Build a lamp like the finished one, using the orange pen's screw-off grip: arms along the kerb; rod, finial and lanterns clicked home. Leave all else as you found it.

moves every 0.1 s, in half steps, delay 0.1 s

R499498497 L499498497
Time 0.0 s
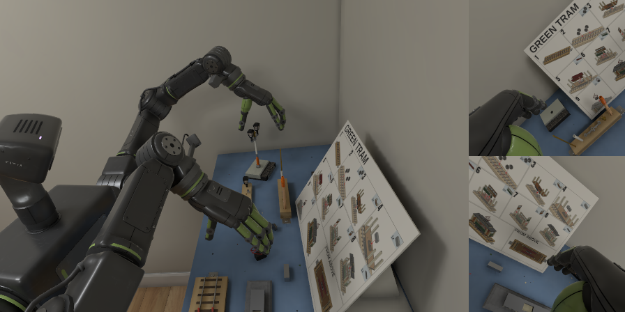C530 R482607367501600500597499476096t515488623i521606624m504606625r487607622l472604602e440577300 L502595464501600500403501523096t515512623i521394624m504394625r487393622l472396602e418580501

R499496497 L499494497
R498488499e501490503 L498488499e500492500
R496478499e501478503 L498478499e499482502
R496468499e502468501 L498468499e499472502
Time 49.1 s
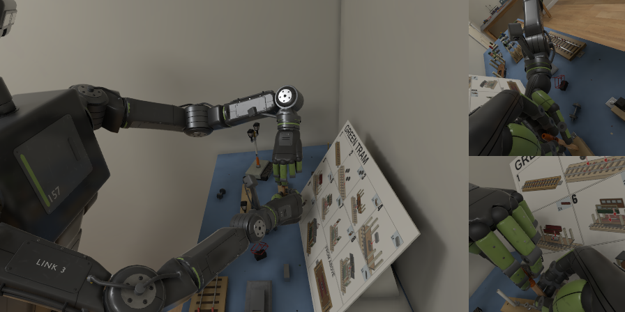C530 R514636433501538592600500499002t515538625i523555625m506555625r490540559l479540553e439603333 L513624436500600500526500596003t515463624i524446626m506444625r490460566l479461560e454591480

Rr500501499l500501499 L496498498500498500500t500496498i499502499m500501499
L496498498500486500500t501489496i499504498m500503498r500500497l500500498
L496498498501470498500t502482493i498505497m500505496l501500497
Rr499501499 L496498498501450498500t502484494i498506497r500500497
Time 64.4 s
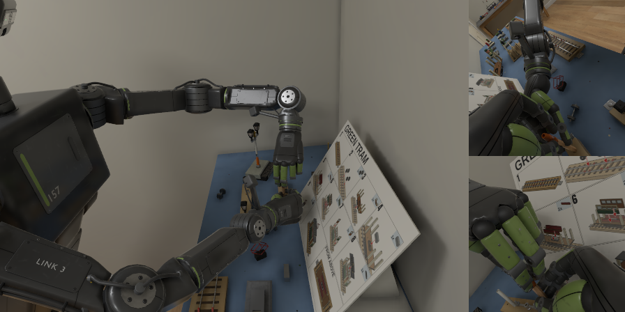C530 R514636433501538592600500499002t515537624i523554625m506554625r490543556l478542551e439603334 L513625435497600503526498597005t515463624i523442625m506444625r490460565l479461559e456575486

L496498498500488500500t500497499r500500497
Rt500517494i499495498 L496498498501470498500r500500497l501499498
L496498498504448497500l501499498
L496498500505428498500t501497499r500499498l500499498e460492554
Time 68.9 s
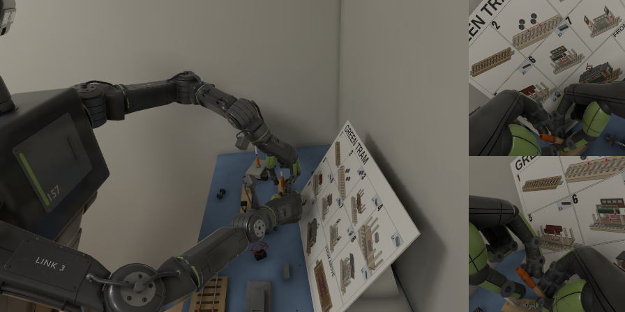C530 R514636433501538592600500499002t514537625i523554625m506554625r490543556l478542551e439603334 L512625435494600505405493529014t515468624i523439625m507438625r490460566l479461560e447570500

L498496499494580504500
L500496500494578504500
L500496500494578504500
L498496499494582504500
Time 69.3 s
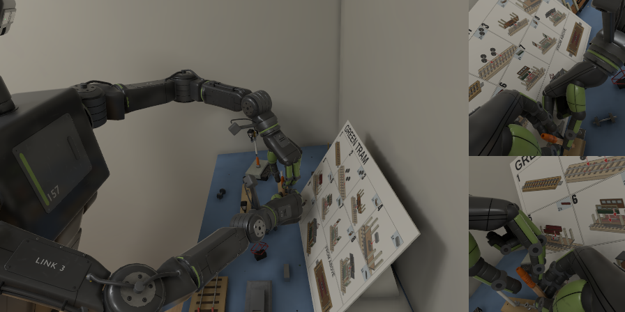C530 R514636433501538592600500499002t514537625i523554625m506554625r490543556l478542551e439603334 L513625435494600505439492579014t515468624i523439625m507438625r490460566l479461560e445569502

L496498498495584502500
L497498496495584502500
L499496497494582504500
L499496497495566502500e541500445
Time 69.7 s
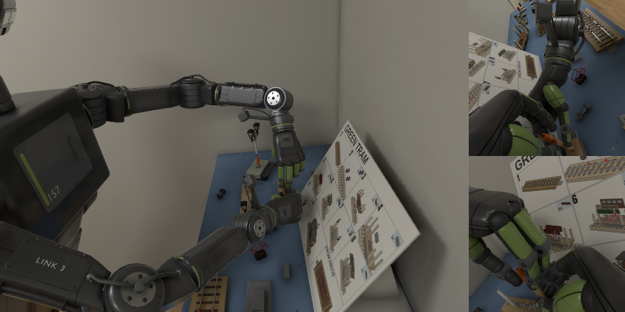C530 R514636433501538592600500499002t514537625i523554625m506554625r490543556l478542551e439603334 L513625435494600504497496600014t515468624i523439625m507438625r490460566l479461560e451573494

L496496498497546501500
L496496500500524500500
L498498499500508500500
hold
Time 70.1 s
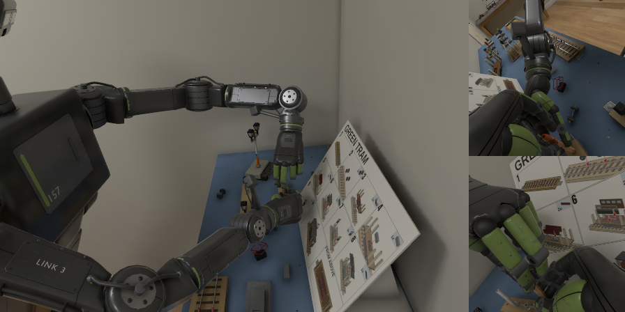C530 R514636433501538592600500499002t514537625i523554625m506554625r490543556l478542551e439603333 L513624435495600504526498597014t515468624i523439625m507438625r490460566l479461560e457573486

L496498498
hold
hold
Lt500496500i500502500m500504500
Lt500495500i500504500m500505500
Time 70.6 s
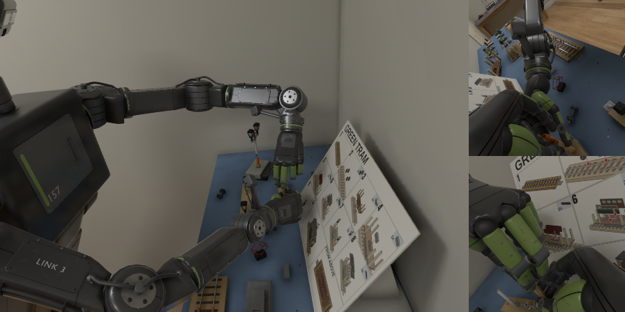C530 R514636433501538592600500499002t514537625i523554625m506554625r490543556l478542551e439603334 L513625435494600504526498596014t515468624i523439625m507438625r490460566l479461560e457573486

Lt500495500m500505500
Li500504500
Lt500496499i500500499m500502499l500500499
Lt501494498i500500499m499502499r500500497l500500497
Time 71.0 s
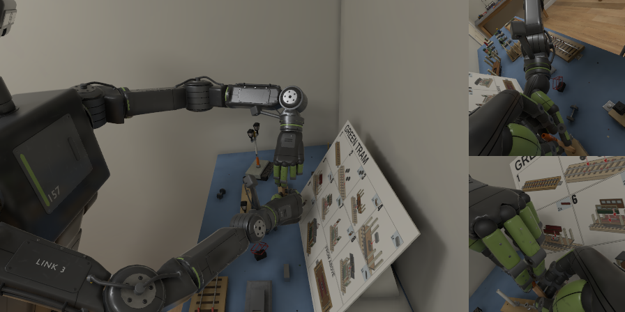C530 R514636433501538592600500499002t514537625i523554625m506554625r490543556l478542551e439603333 L513625435494600504526498597005t515463625i523443625m507443626r490460566l479461560e457573486

hold
L496498498501488498500i500502500m500503499r500500497l501500497
L496498498503472499500t500496499r500500497l501500497
L496498500505450498500
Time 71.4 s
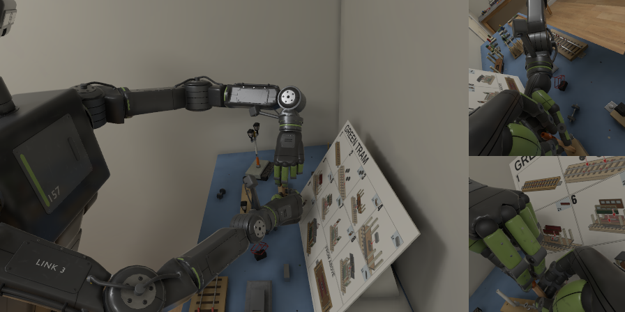C530 R514636433501538592600500499002t514537625i523554625m506554625r490543556l478542551e439603333 L513625435495600504520497598002t516461624i523443624m506444625r490460563l479461557e457573487

L496498500506430496500t499496499r500499498l500499498
L496498498506420496500e461488552
Ri500496498m500489494 L495498497506418496500r499499498l500499499
L496498496505418494500l500499499
